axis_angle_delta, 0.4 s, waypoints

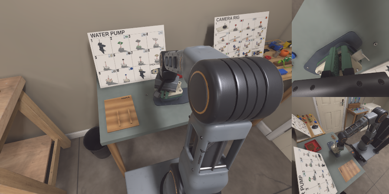R 432 -53 98, 0 0 -100, 53 85 0, 9. Base. Head -14 49. Camera 16 147 590, 64 -16 -75, -25 -97 0

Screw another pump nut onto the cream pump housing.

position: 1.1 0.7 0.0; rotation: 0.00 0.00 -1.00 56.2; gripper: 0.0
